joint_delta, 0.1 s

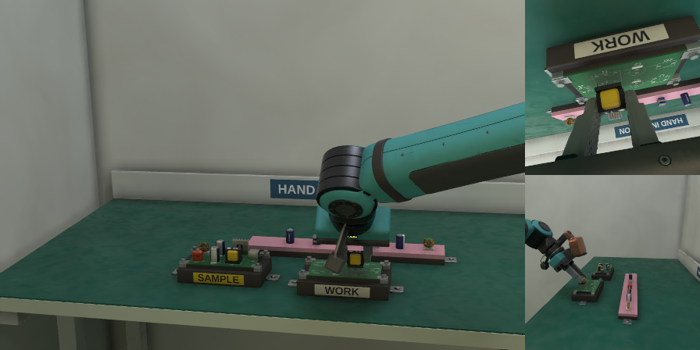R joints -80 -31 141 -48 58 86, 255 306 70, 67 19 -72, -27 96 0, 27. Camera -851 -83 491, 87 44 -24, 44 -90 -2

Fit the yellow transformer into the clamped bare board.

R494504501497515520473
